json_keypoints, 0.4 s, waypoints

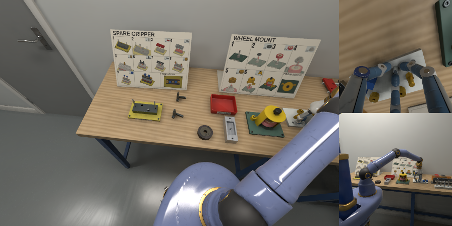R 571 -334 27, 0 0 -100, 64 77 0, 22, tips 0 -19 146, 17 9 146, -17 9 147. Base. Head 19 57. Camera 7 174 662, 52 18 -83, 33 -94 0
{"arm": {"points": [571.6, -334.6, 147.5, 558.0, -350.3, 27.5, 584.7, -318.3, 27.5], "thumb": [0.0, -18.6, 146.2], "index": [16.6, 9.4, 146.4], "middle": [-16.5, 9.3, 146.7]}, "base": [0.0, 0.0, 0.000], "head": [0.335, 0.987]}

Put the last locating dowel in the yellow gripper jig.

{"arm": {"points": [571.7, -334.5, 147.9, 561.3, -346.7, 27.9, 582.0, -321.9, 27.9], "thumb": [0.0, -14.6, 146.2], "index": [12.6, 7.4, 146.4], "middle": [-11.5, 7.3, 146.7]}, "base": [0.0, 0.2, 0.000]}
